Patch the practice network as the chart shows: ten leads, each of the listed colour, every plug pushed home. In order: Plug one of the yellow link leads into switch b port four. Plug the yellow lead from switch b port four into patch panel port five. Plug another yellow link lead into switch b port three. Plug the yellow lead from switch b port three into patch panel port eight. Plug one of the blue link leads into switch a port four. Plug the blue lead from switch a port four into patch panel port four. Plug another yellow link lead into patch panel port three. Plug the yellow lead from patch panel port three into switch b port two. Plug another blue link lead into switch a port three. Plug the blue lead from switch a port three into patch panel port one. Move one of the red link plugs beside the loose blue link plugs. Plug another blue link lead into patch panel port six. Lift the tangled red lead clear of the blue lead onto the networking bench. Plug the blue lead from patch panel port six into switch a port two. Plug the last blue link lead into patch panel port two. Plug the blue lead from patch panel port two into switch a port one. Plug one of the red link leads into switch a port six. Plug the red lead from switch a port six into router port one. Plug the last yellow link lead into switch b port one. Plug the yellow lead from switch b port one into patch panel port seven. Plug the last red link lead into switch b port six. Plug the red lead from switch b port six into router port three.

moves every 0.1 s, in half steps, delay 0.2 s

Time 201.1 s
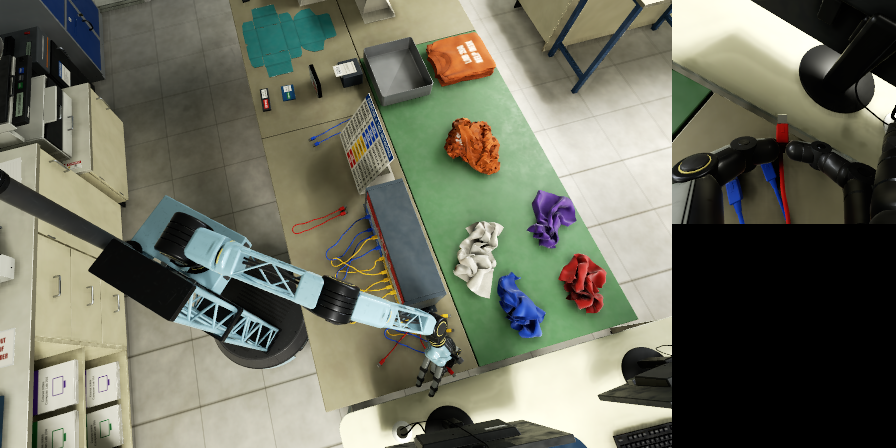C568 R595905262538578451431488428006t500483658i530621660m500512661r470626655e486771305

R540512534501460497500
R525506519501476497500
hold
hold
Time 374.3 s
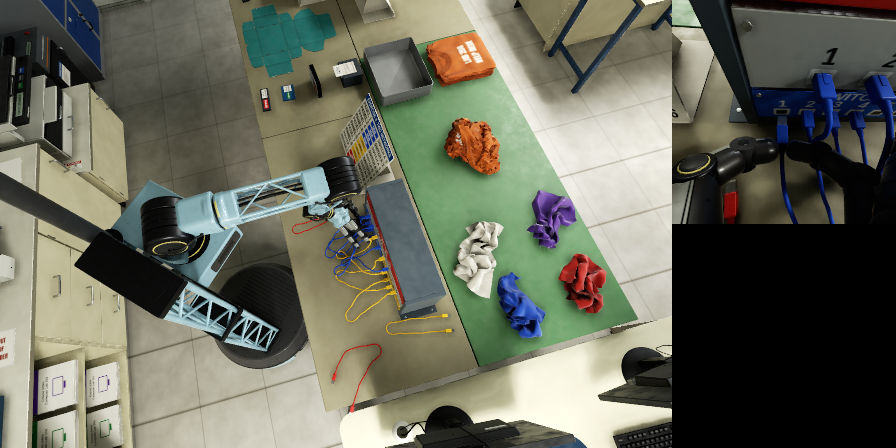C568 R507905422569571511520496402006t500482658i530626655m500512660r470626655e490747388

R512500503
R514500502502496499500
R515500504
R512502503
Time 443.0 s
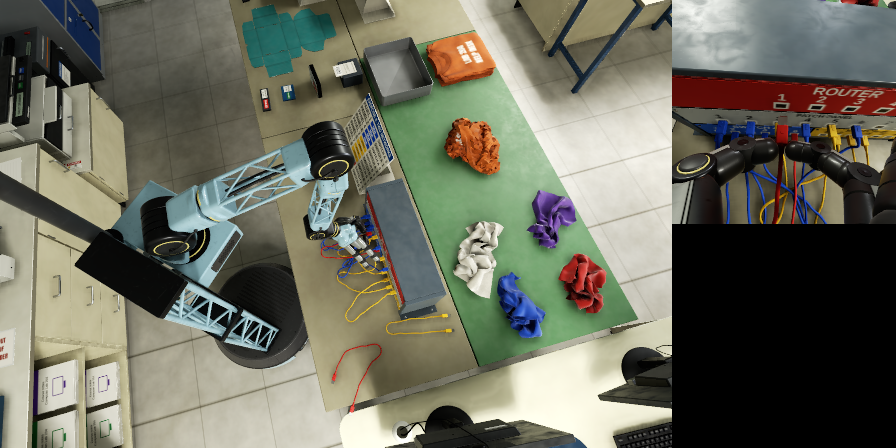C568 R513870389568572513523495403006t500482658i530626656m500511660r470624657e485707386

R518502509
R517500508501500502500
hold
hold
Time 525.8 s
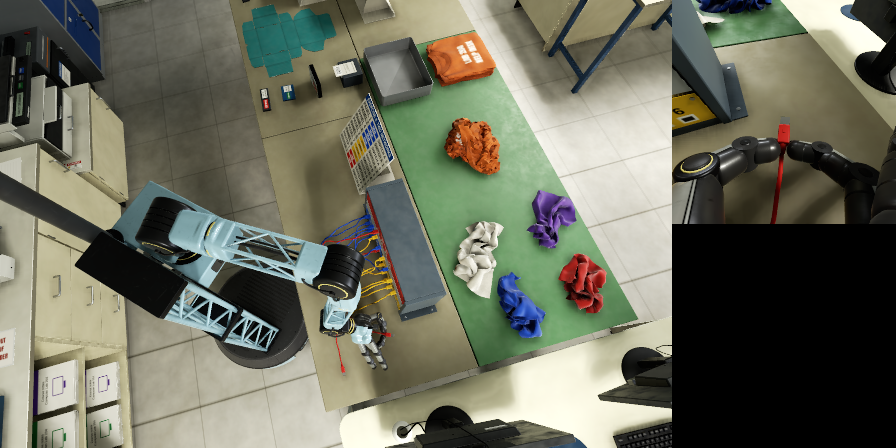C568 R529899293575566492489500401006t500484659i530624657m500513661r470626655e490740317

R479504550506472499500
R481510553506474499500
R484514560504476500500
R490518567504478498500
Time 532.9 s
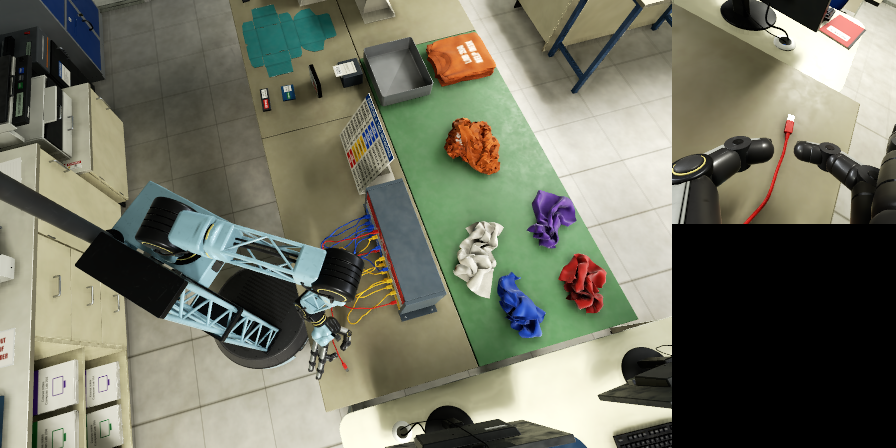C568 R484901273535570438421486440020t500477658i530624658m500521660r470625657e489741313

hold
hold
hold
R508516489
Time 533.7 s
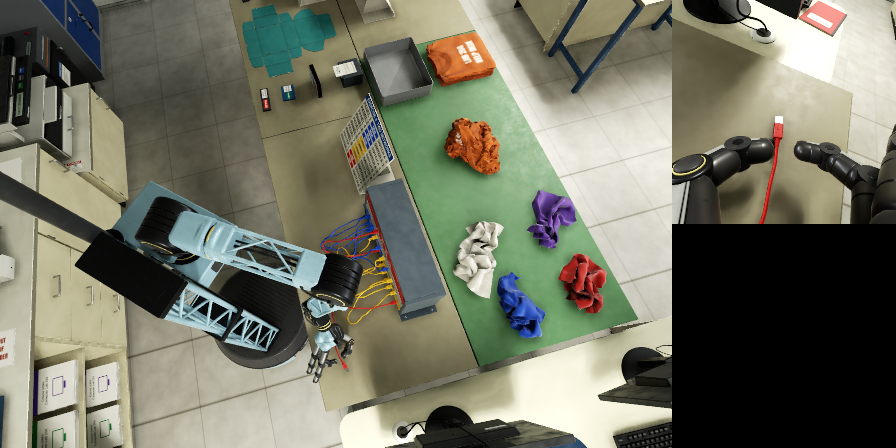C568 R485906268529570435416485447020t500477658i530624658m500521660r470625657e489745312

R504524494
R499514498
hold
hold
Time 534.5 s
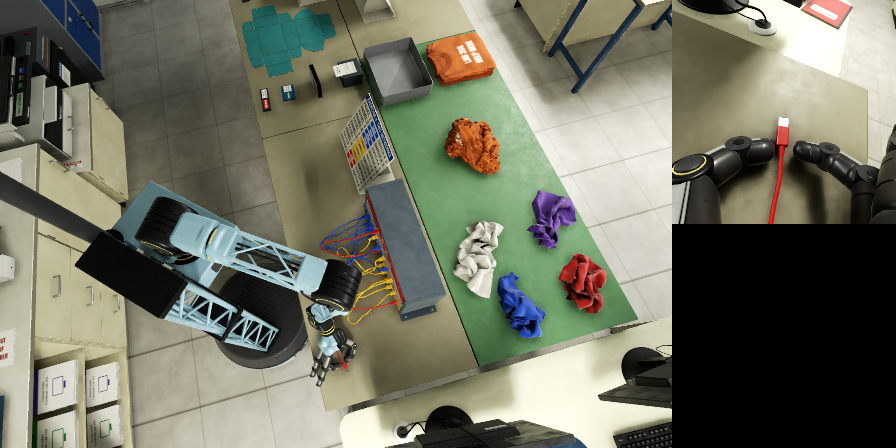C568 R487914265529570435416486447016t500479657i530623659m500518660r470625657e488752311

R497500499t500503500m500495500
Rt500503500m500495500
Rt500499500m500499500
R498498501t500505496i500500499m500490494r500498502
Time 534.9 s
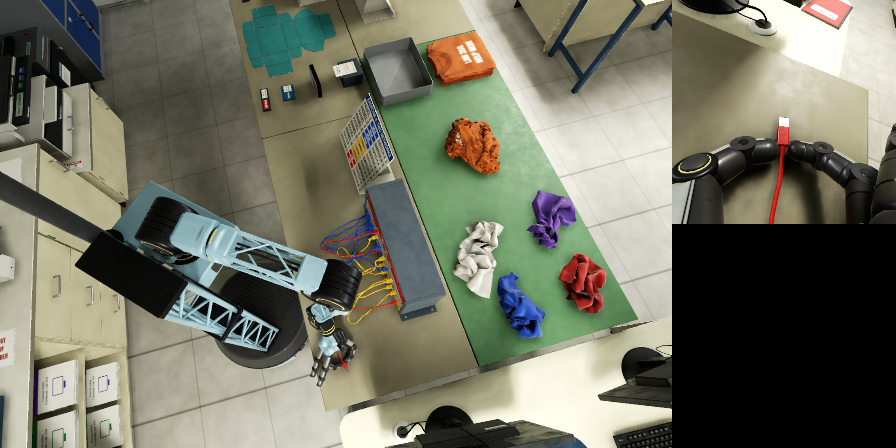C568 R487914265529570435416486447008t500482658i530623659m500513661r470625657e488752311

R497484504t500510493i500497503m500483488r500495505
R494464510t500509494i500494505m500486491r500492507
R489446519t500508496i500493506m500488494r500492507
R485442525i500492506r500492506
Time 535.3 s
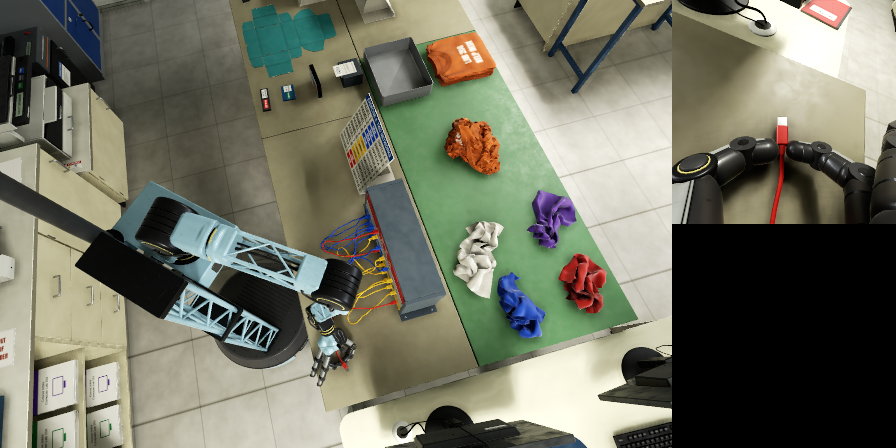C568 R487912265529570435416486447006t500482658i530619662m500512660r470622660e488751311

R491460518t500510495i500493505m500485492r500492506
R495486509t500512493i500496503m500483490r500493505
Rm500481488r500493504
Rt500509495i500499500m500486492r500495503
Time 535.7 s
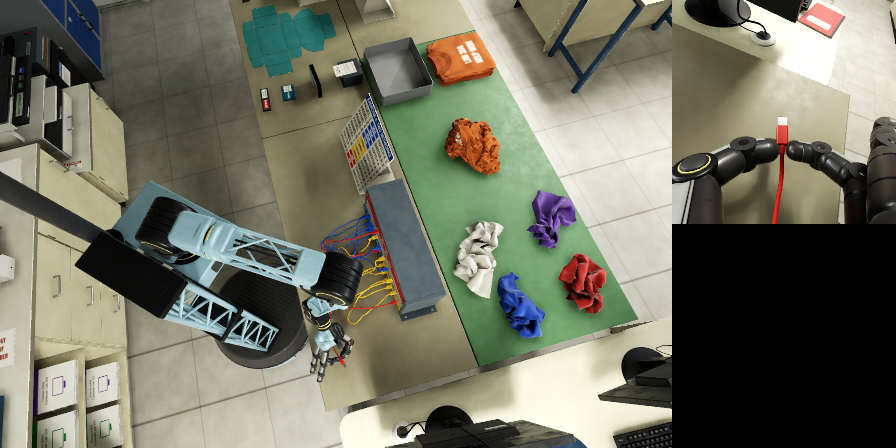C568 R484903269529570435416486447006t500483658i530608670m500512660r470611668e489741313

Rt500508495i500499500m500488493r500496503
Rr500494503
Ri500512492r500510493
Ri500515489r500511492
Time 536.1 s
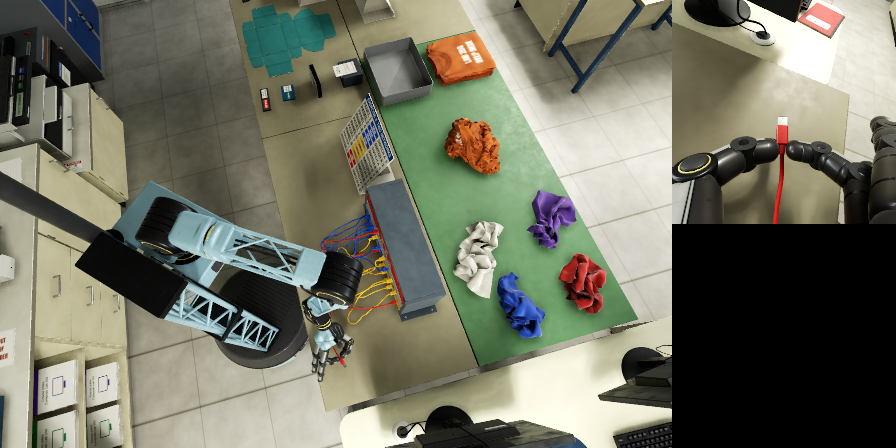C568 R484903269529570435416485447006t500483658i530607671m500512660r470605672e489742313

Rr500514490
Rr500512490
Ri500506495r500512490
hold
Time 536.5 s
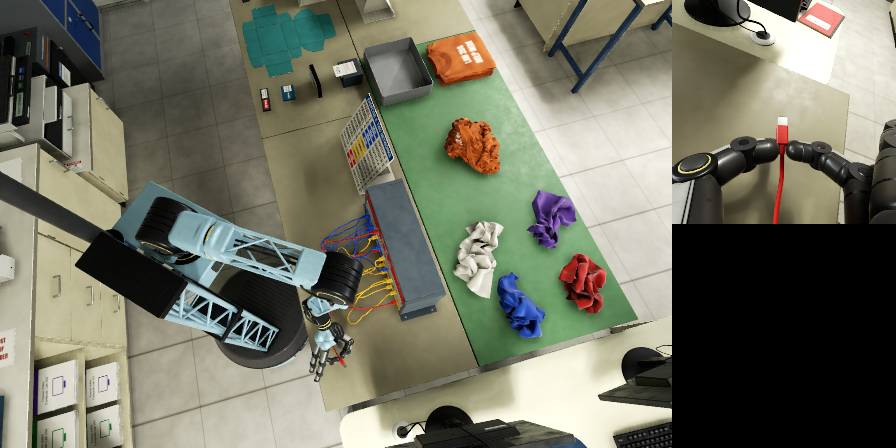C568 R484903269529570435416485447006t500483658i530618663m500512660r470618662e489742313

Ri500505495
hold
hold
hold
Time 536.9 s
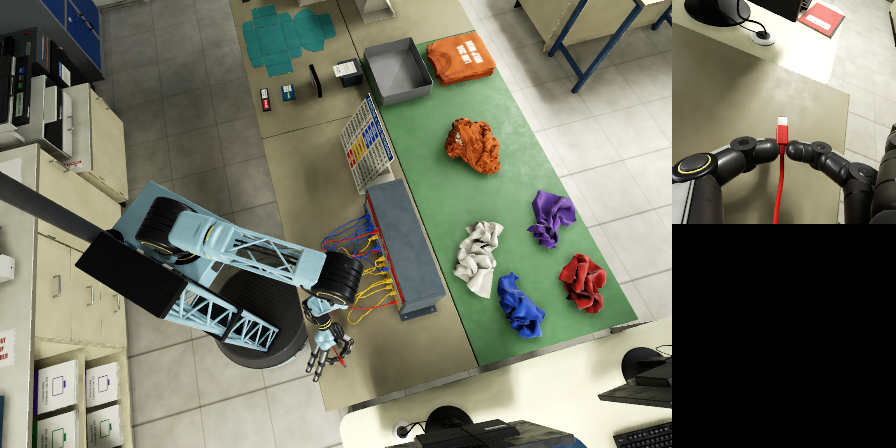C568 R484903269529570435416485447006t500483658i530622660m500512660r470627655e489742313

R510486511500490500500
R520472524502480499500
R528460531501472497500
R531458532503468496500
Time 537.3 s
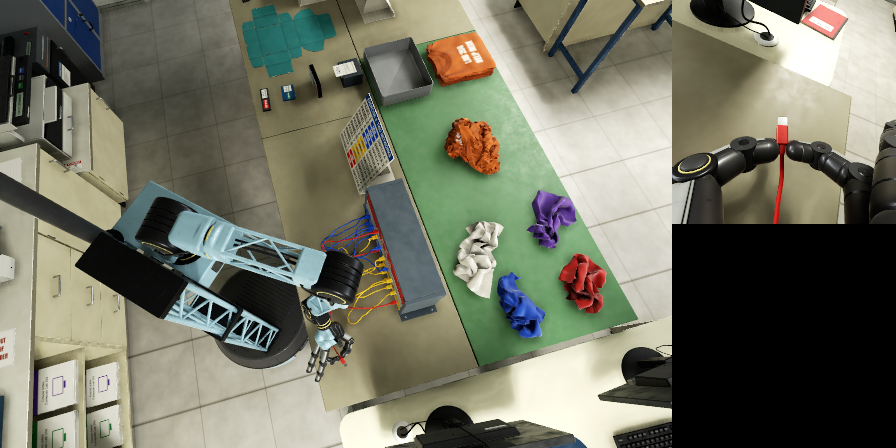C568 R486900271533570437420486442006t500483658i530619662m500512660r470627655e489739314

R531458534504468498500
R530458536504468498500
R529458544504466498500
R529458548503466496500
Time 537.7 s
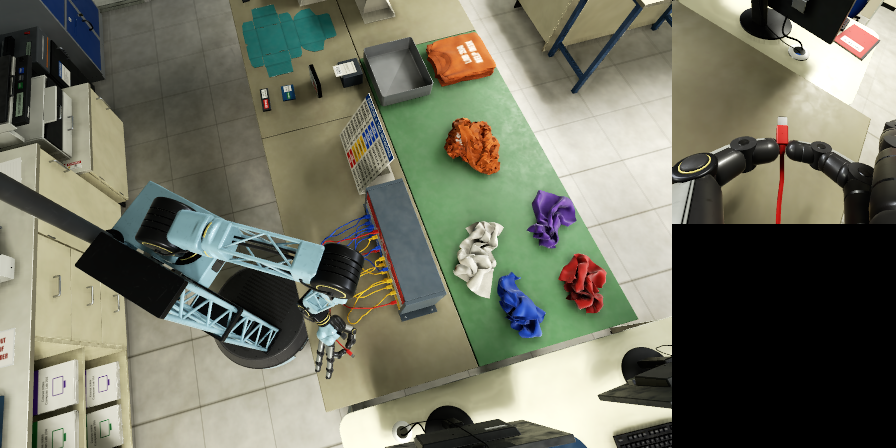C568 R493892279547571447435488425006t500483658i530619662m500512660r470627655e489731316

R525460552504468498500
R523462558504468498500
R520464566504466498500
R517466574504466498500e504472531
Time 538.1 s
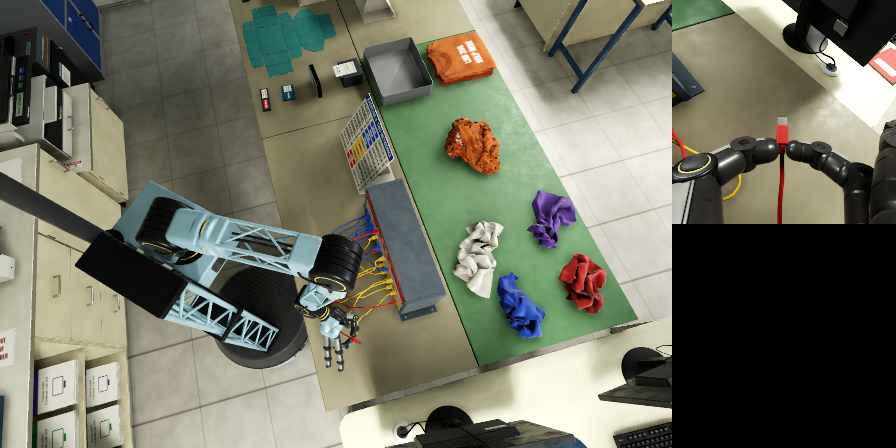C568 R499883290558571461453490412006t500483658i530619662m500512660r470627655e489723319

R515468579504466498500
R517466583504466498500
R517468583504468498500
R515468584503468501500
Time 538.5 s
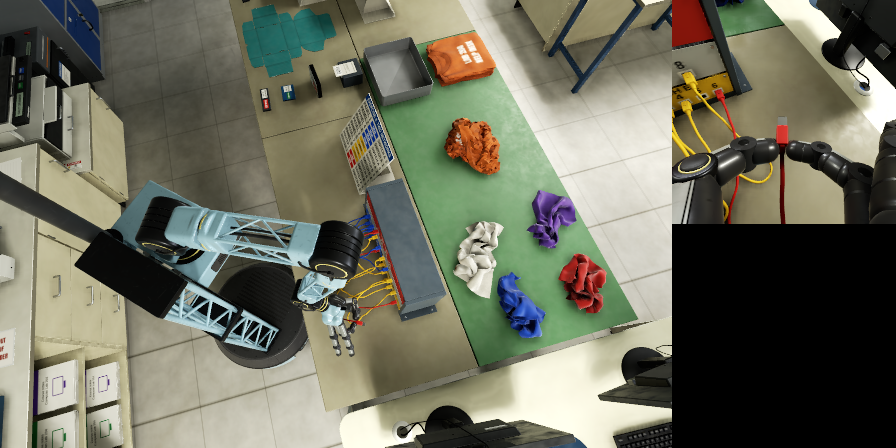C568 R502876306566571477476492403006t500483658i530619662m500512660r470627655e490717326

R514472586503468501500
R513474589504470500500
R513480589504474500500
R513486589503478501500
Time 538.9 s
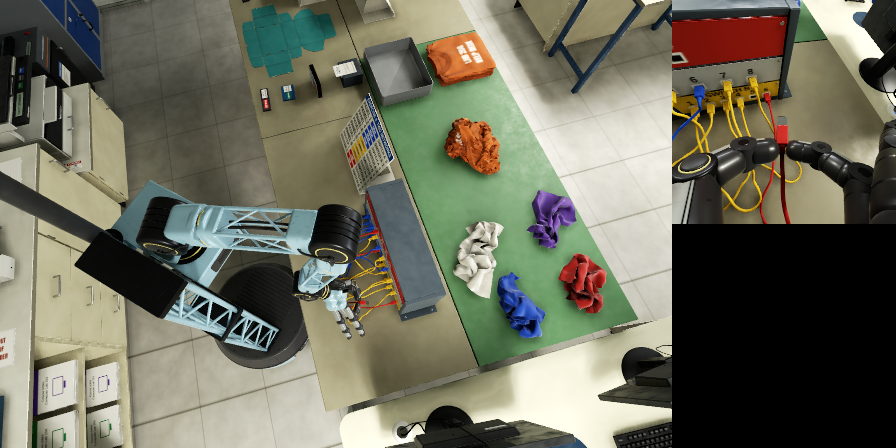C568 R505871322569572491495493400006t500483658i530619662m500512660r470627655e489711332

R510492592503480501500
R511494594502482499500e503490558
R515496592502482499500e502490561
R520500590503484501500e500492560
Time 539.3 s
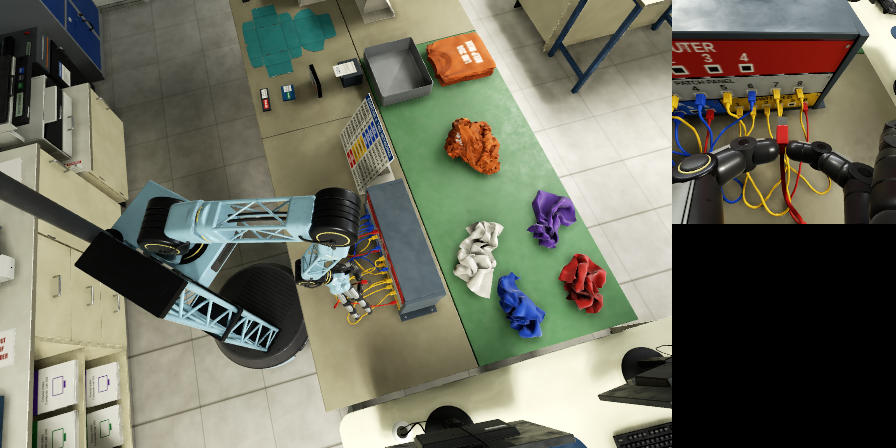C568 R507869341569572503510495401006t500483658i530619662m500512660r470627655e489707341

R535504583501486502500e498492552
R546508574501490502500
R548510555
R539510535
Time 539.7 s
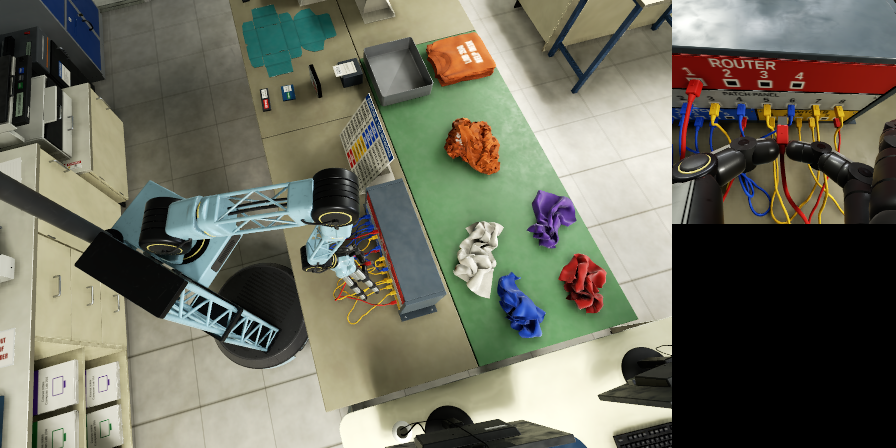C568 R513869359568572511521495402006t500483658i530619662m500512660r470627655e489706353

R523504516500498500500
R509500505
hold
hold
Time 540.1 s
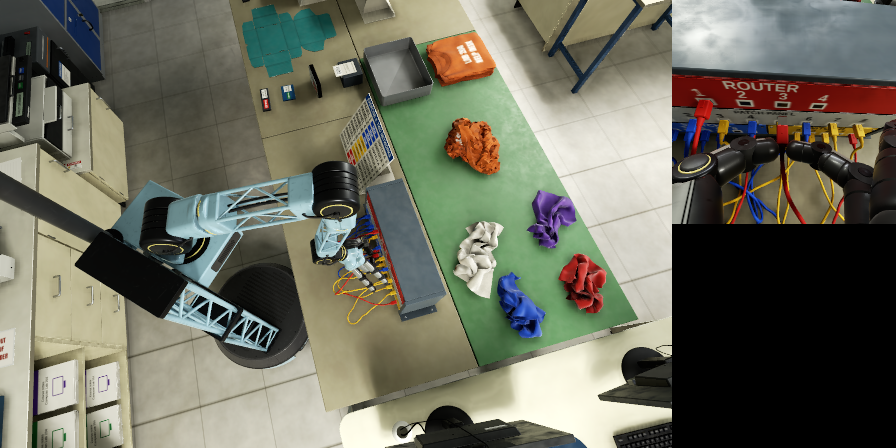C568 R520870365568573512523495403006t500483658i530619662m500512660r470627655e489706358

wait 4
R500500500
hold
R503500501499502503500
R509498505498504505500
R514496507498506505500
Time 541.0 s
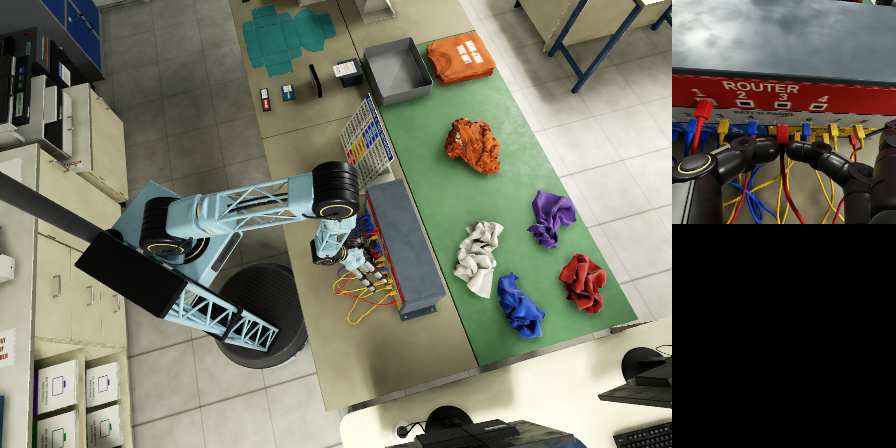C568 R520870365567573512522496403006t500483658i530619662m500512660r470627655e489706358

R512494507498506505500
R510496506498504505500
hold
hold
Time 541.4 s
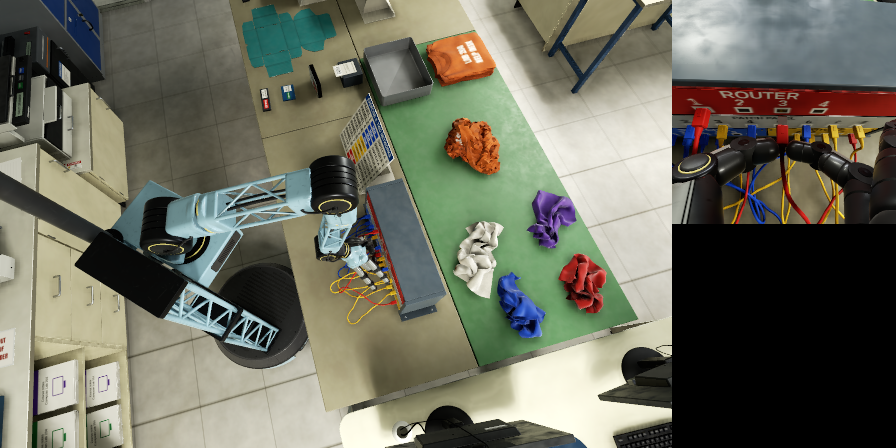C568 R522870366565575509519495402006t500483658i530619662m500512660r470627655e488703360

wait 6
R503500501
R505500502501500497500
R507500501
R507500501
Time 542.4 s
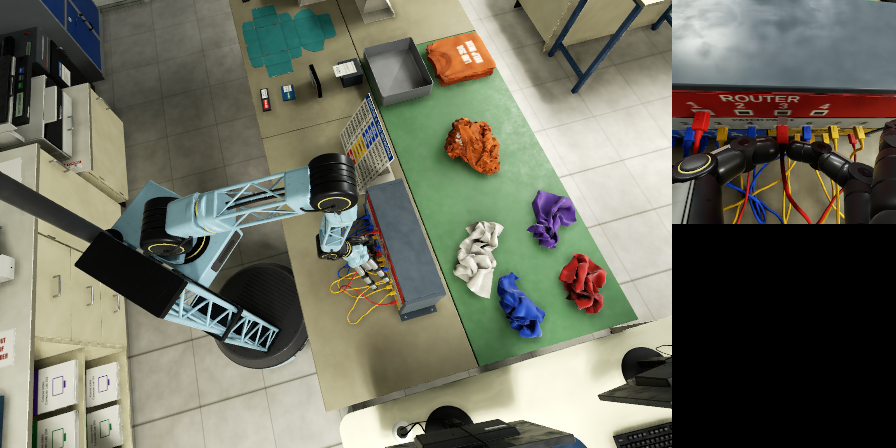C568 R523870367564576509519495402006t500483658i530619662m500512660r470627655e488702361

R508498503
R506500504
R505500502
hold
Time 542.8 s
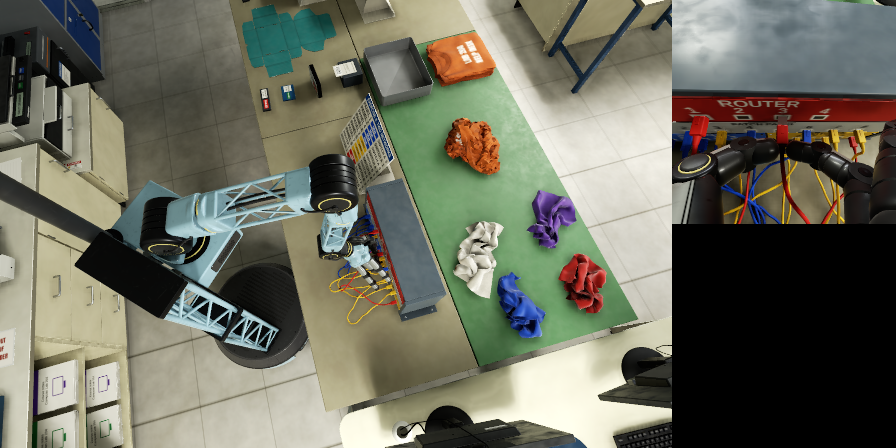C568 R524870367565575509519495402006t500483658i530619662m500512660r470627655e488703361

hold
hold
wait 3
R507500501501500497500
R512502503502500495500
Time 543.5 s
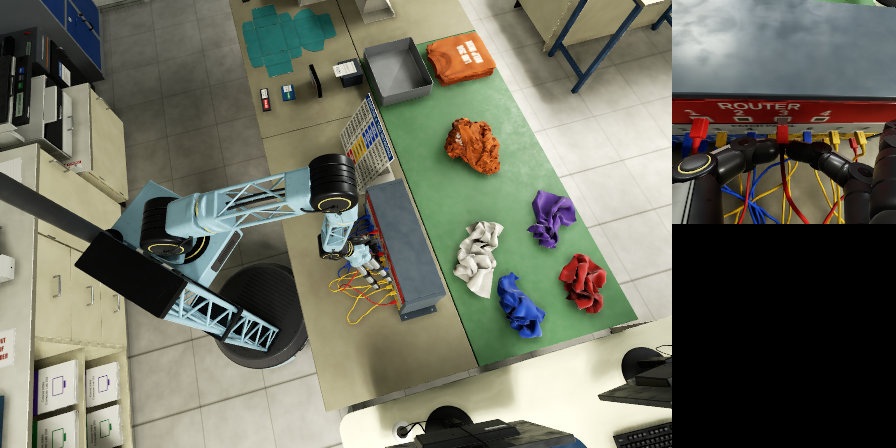C568 R525870367565575509519495402006t500483658i530619662m500512660r470627655e488703361

R518504505502500495500
R523504507502500495500
R522502505500500496500
R522502505
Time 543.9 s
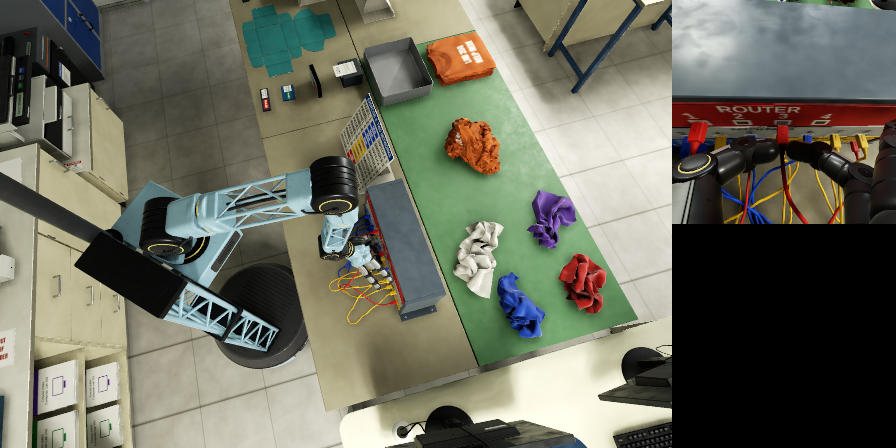C568 R526870367567573510519496402006t500483658i530619662m500513660r470627655e489705360

R520502506
hold
hold
R511500504m500488494
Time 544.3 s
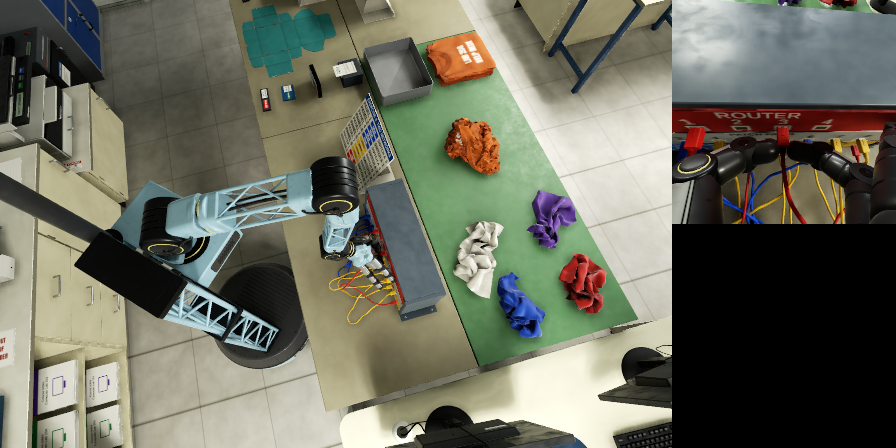C568 R528870368568573510519495402007t500483657i530619662m500513659r470627655e489705361

R505500502t500503498i500503498m500494497
R498500501t500499500i500501500m500499500
R497500499m500501500
R496498500t500499500i500499501
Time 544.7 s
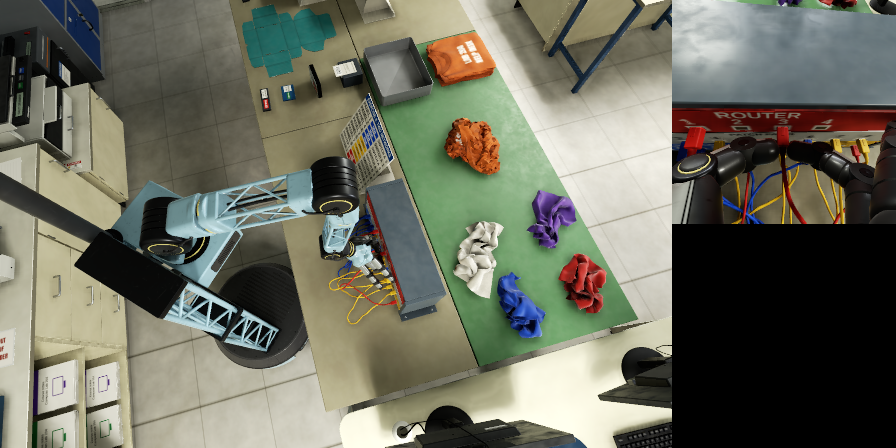C568 R527870368568572510519495402007t500483657i530620661m500513660r470627655e489706361

R480490496t500498500m500502500
R463480491t500496500i500502499m500504500
R438464490501498497500t500493500i500503497m500508500r500499501
R420452494503496492500t500491501i500504496m500510501
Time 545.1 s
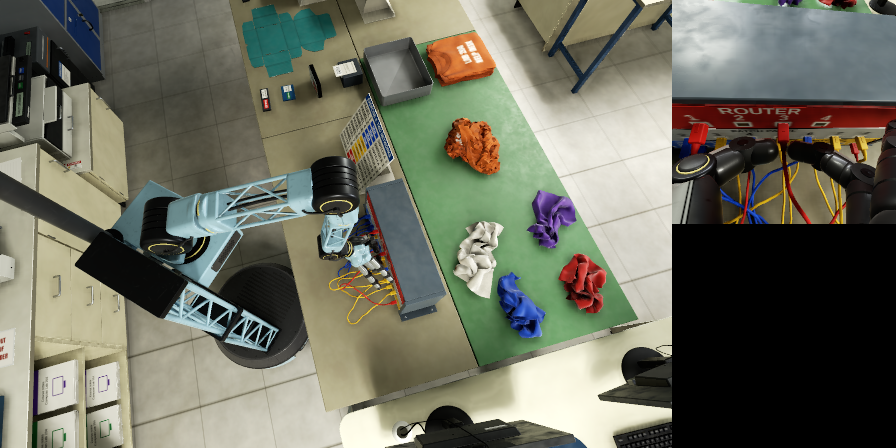C568 R524869367568572510519495402011t500481657i530619662m500515660r470627655e488704360

R406452511506494484500t500489501i500505496m500512501r500498501e501504502
R403460534508492479500t500488502i500505496m500512500r500499501
R410478562506492480500t500488504m500512502
R422494574505494482500t500487508i500504496m500512507
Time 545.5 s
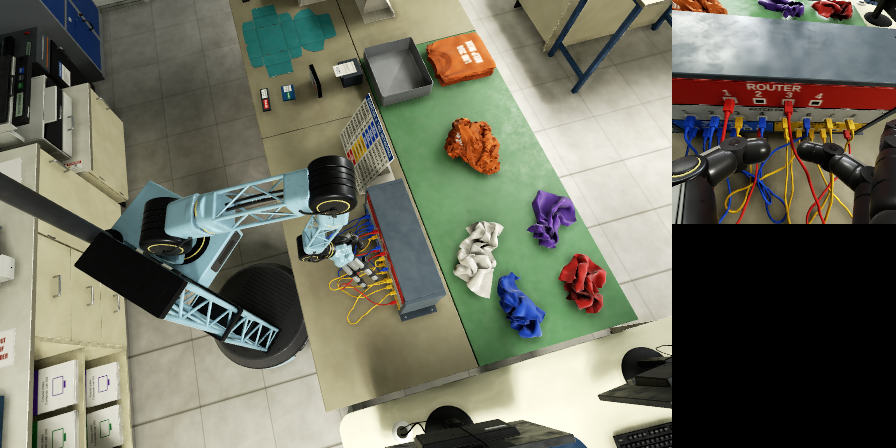C568 R506859369574566515522496403034t500470658i530620661m500528660r470625657e488703360

R440502570502494486500t500489512m500509511r500499501
R455504554502496490500t500487514m500511515
R476504529t500488511m500511511
R490502511t500488506m500511506
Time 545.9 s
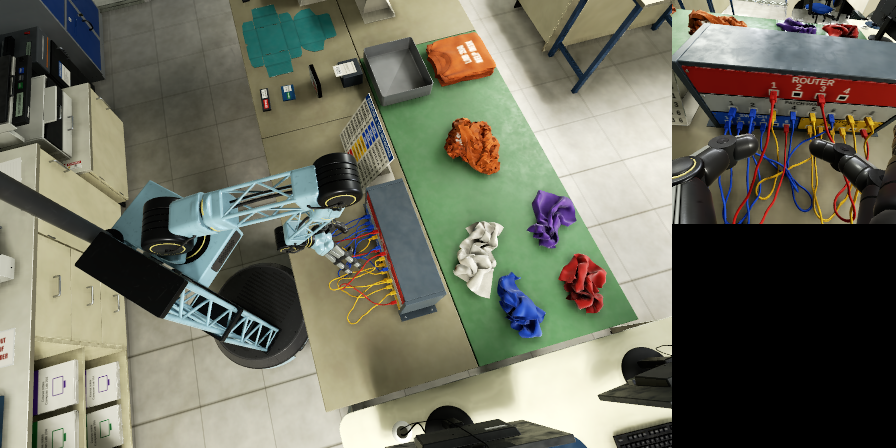C568 R493858382579559519526496403064t500455670i530624657m500542672r470625657e490715370

Rt500489502m500510502
R500500500t500489499m500511500
Rt500489499m500511500
Rt500491499m500511500
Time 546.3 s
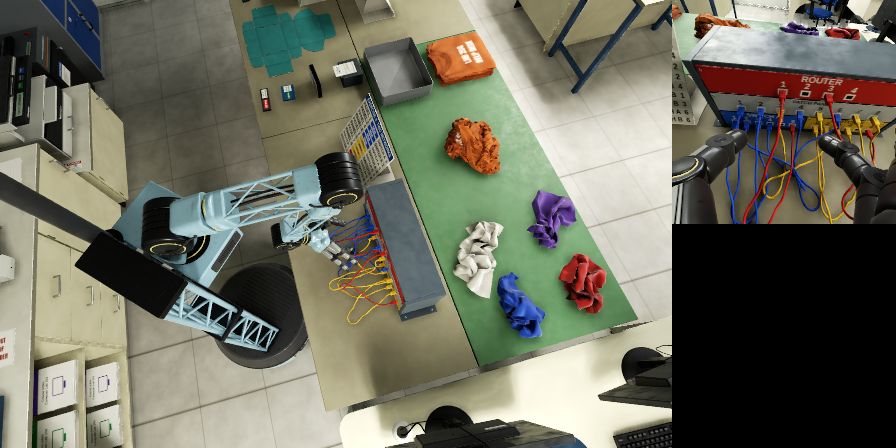C568 R492859384579558519526496403092t500440677i530624657m500556678r470625657e491716371

Rm500507500
hold
hold
R500500496502500499500t500502500
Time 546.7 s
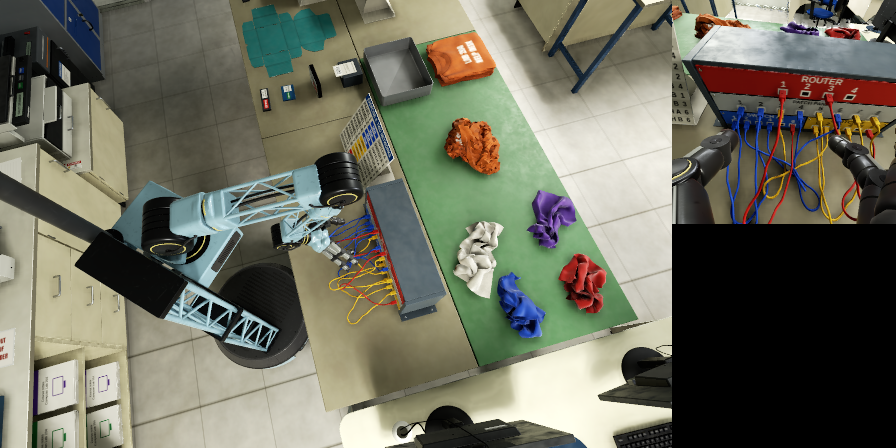C568 R492859384579558519526496403110t500432676i530624657m500566678r470625657e491717371

R510500473503500501500t500508500m500497500
R518500445504502503500t500511500m500493500
R528500418504504505500t500511500m500490500
R534500402507504506500m500489500
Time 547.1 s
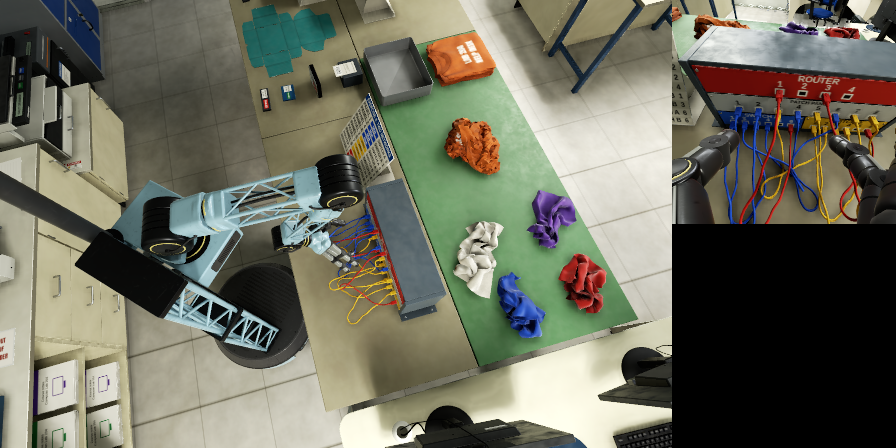C568 R494859379579558519525498403102t500438676i530624657m500563678r470625657e491716366

R537500396507504506500t500505500m500489500
R536502394507504506500t500504500m500488498e495472418
R540510397510504506500t500505500m500488493e493480419
R547518403512504506500t500507500m500488488
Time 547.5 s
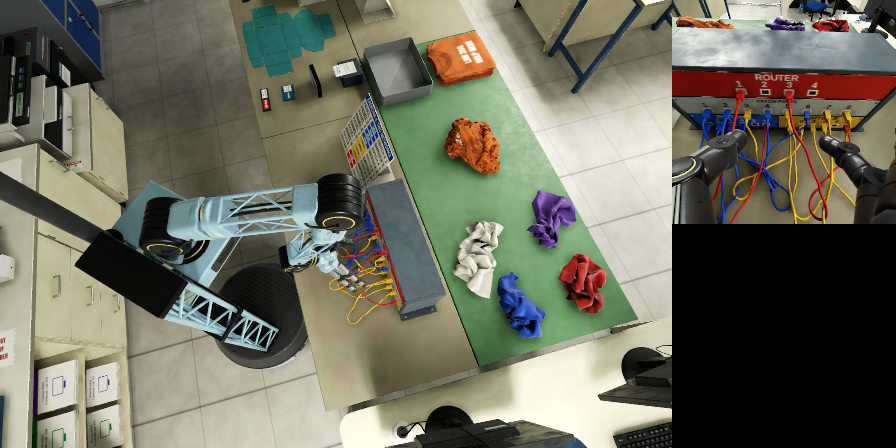C568 R500859361578560520523503403084t500444676i530624657m500552678r470625657e491712353

R554532408516504506500t500509494m500490484
R559542415520502504500t500511489m500491489
R563554424520502504500t500511485m500491494
R562562435519502502500t500511487m500490499e498554430
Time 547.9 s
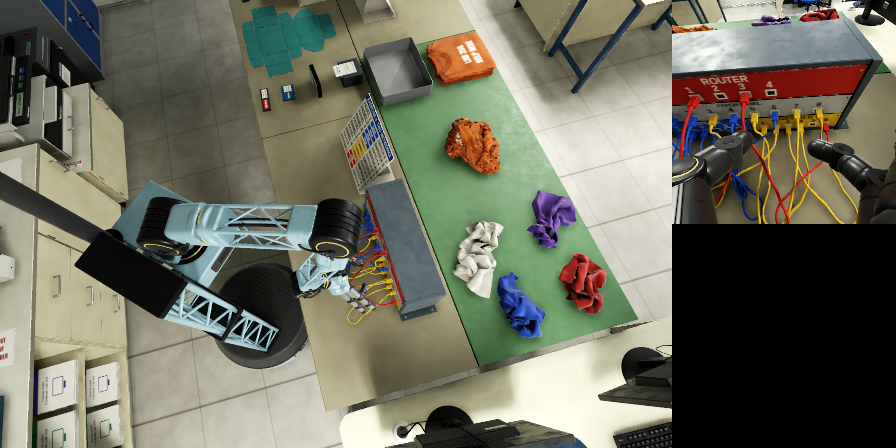C568 R512865339576560525520515403056t500455671i530624657m500534662r470625657e489713330

R561570456514502502500t500509491m500489499e503564454
R555574476510502502500t500506496m500495500e505570473
R543564493t500505499m500495500e506558490
R528548502500500500500t500504501m500497500e507548506
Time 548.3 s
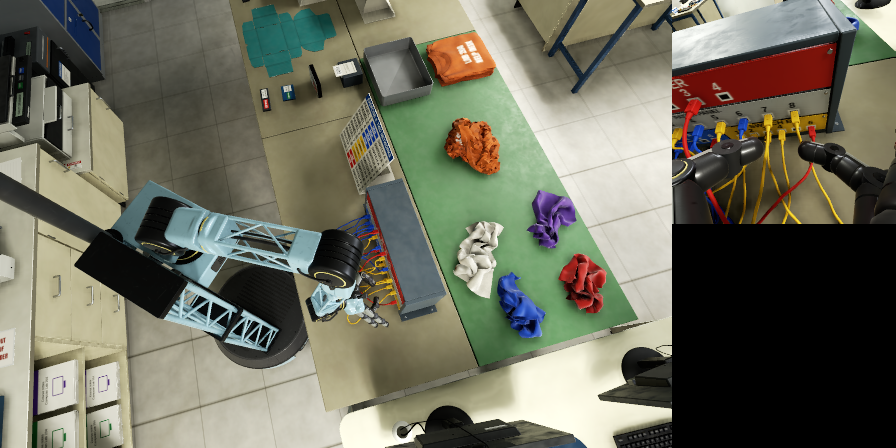C568 R525879329575558531519526405033t500467657i530624657m500523660r470625657e489725319

R513524505t500504501e505526511
R504510503t500505501e502508504
Rt500506500e500496500
hold
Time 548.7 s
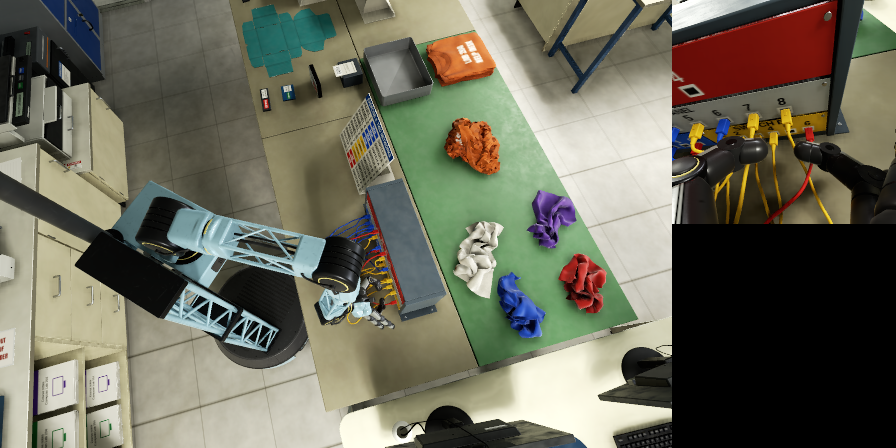C568 R528886329575558531519526405026t500471658i530624657m500521660r470625657e490732319

Rt500501499i500500501m500497499
Rt500503498i500495504m500492497r500497503
R499500503t500502500i500499500m500501500r500499500
Ri500501499m500503501r500500499
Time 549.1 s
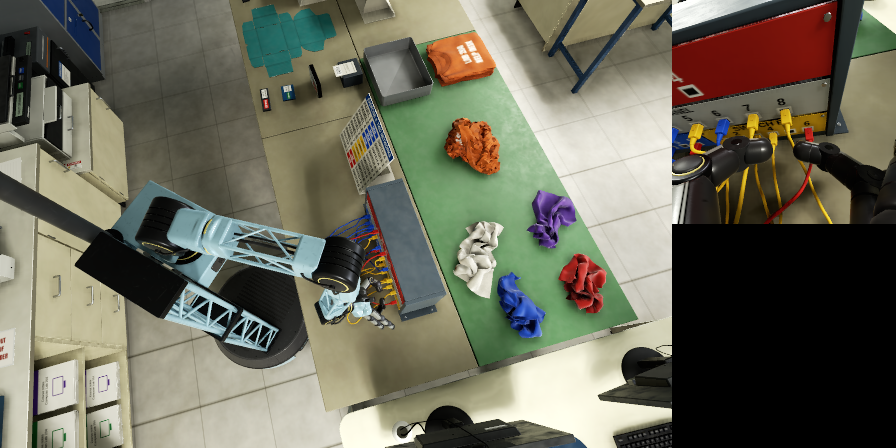C568 R528886329575558531519526405018t500476657i530624657m500518659r470624657e490731319

Ri500505496r500502498
hold
Ri500503497
hold
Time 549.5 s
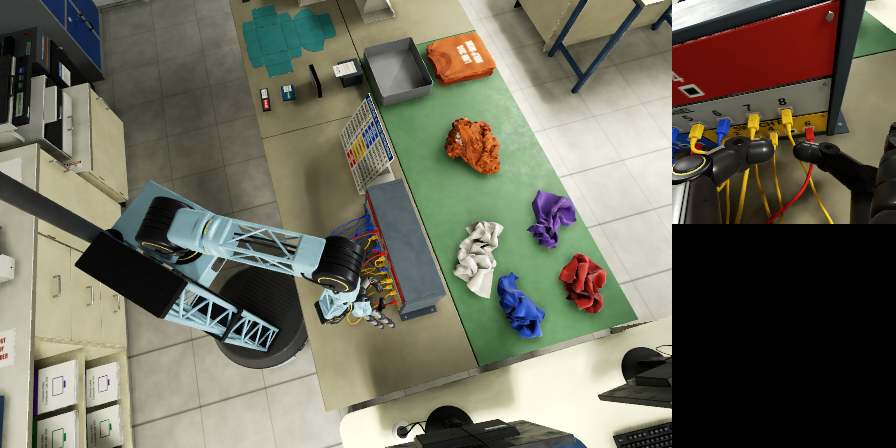C568 R528886330575558531519526405020t500477658i530623659m500520660r470625656e490732319

R507504501
R519514502i500501499
R526520503
R524516504
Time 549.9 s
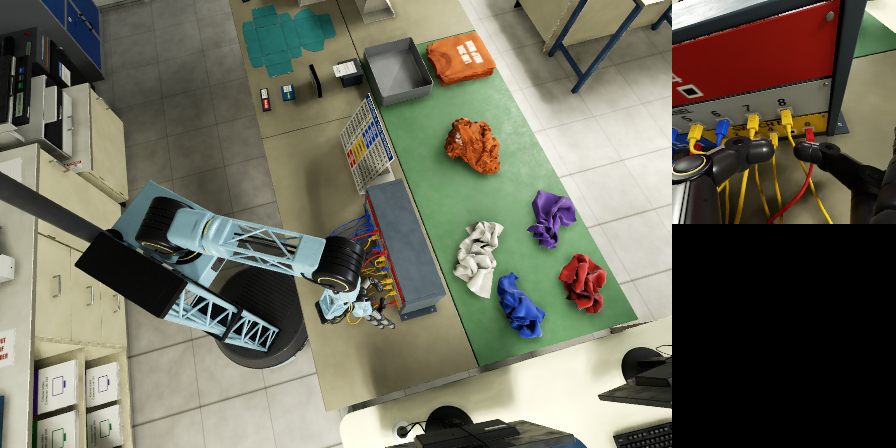C568 R530887330575558531519526405019t500477658i530624657m500520660r470625657e490733320

R517506503
hold
R501500502
hold
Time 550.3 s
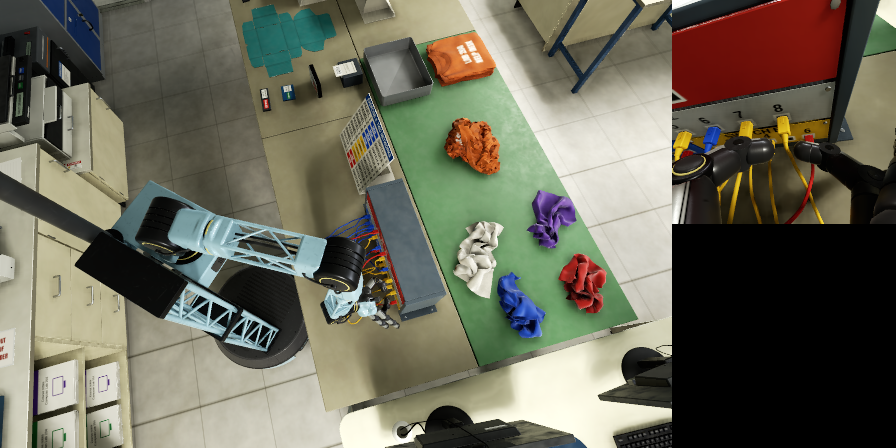C568 R534889330575558531519526405019t500477658i530624657m500520660r470625657e491734320

R500500500
hold
hold
R499500498
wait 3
Rt500503500m500497500
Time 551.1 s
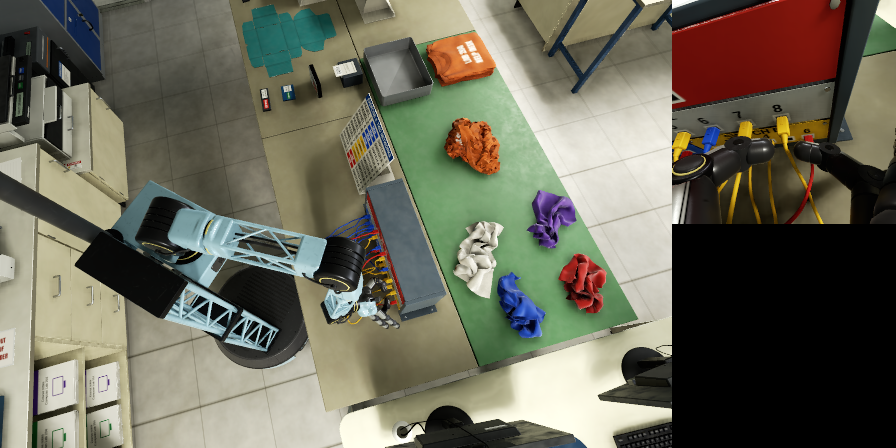C568 R534889330575558531519526405019t500477658i530624657m500520660r470625657e491734320

Rt500505500m500495500
Rm500495500
Rt500504500m500495500
Rt500503500
Rt500500499m500497499r500499501
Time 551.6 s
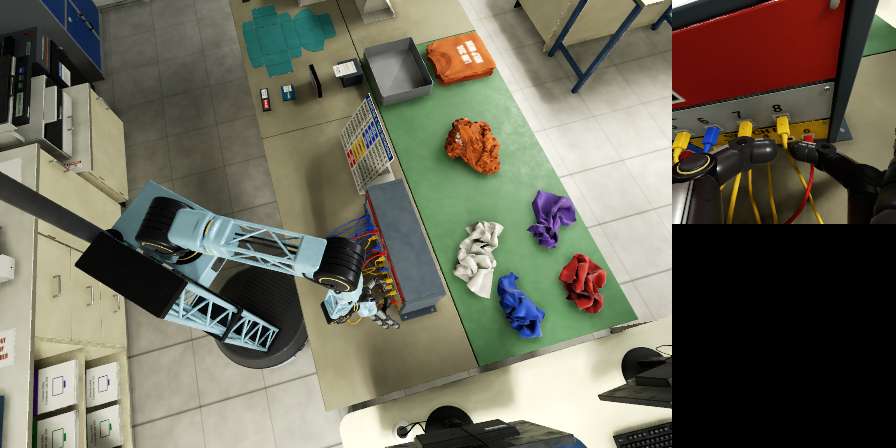C568 R534889330575558531519526405010t500482658i530624657m500515660r470625657e491734320

Rt500505497i500495504m500490495r500495505
Rt500502500i500501500m500499500r500500501
Rt500503499i500499501m500496498r500499501
Rt500500501i500503498m500504502r500502498
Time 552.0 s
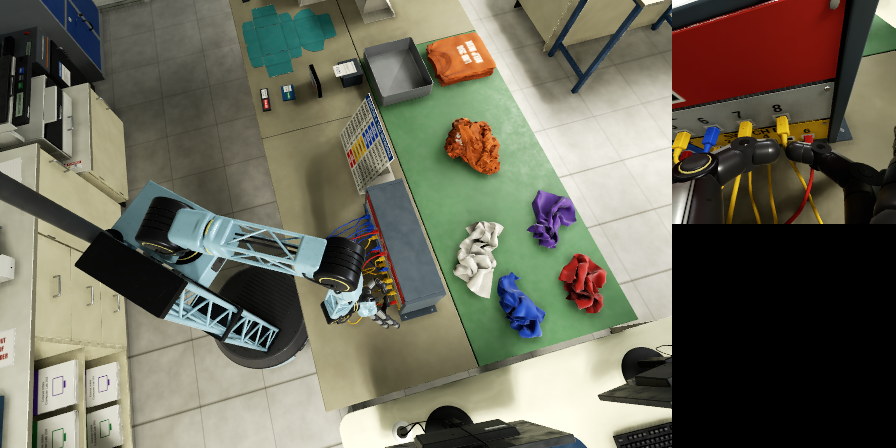C568 R534889330575558531519526405001t500485656i530622659m500509658r470623659e491734320

R502498499t500499501
R507498501r500503497
R511500504
R512502506r500504496
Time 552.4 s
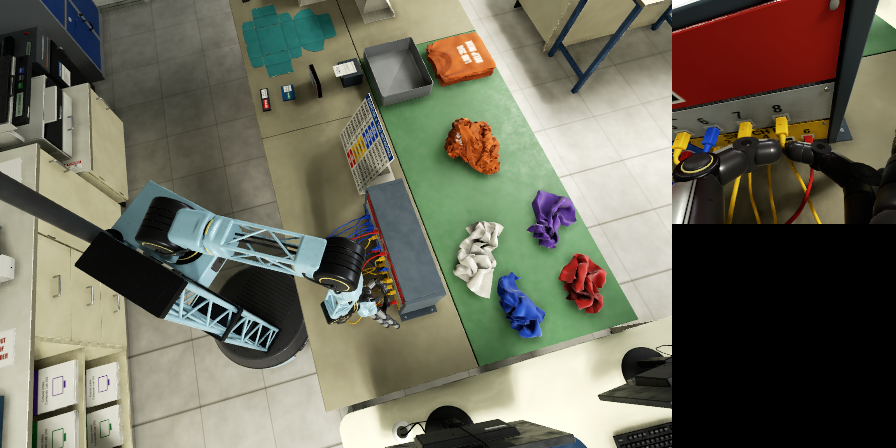C568 R534889330575558531518526405004t500485657i530625657m500512660r470622660e491734320

R512502503
R514502502
R514502502t500499502
hold
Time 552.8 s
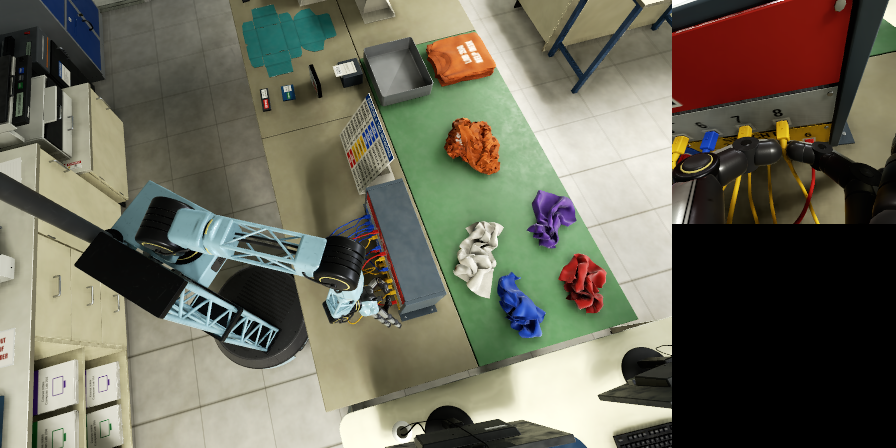C568 R536889331575558531519526405004t500486656i530625657m500513660r470622659e491735321

R512500501t500498503
Rt500498504
hold
R507500501t500493505m500505501
R502500499t500487505m500510501
